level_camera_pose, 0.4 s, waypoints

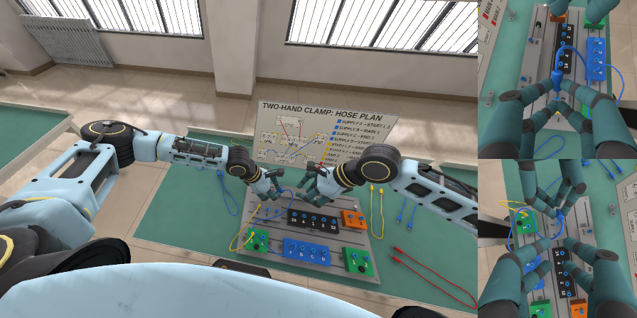R 213 481 218, -37 92 12, 33 2 94, 14, tips 19 -15 131, 19 15 131, -19 15 131, -19 -15 131. L 125 543 247, 58 81 -6, -9 0 -100, 6, tips 18 10 130, 19 -11 130, -19 -4 132, -19 6 132. Base. Camera 766, 0 81 59, 100 0 0
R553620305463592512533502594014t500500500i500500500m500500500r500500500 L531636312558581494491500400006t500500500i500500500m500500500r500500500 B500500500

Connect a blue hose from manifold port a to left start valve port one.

R556614312430572507511500599014t500500501r500499500 L539633313550587495490500401000t500483492i500527485m500530479r500471481
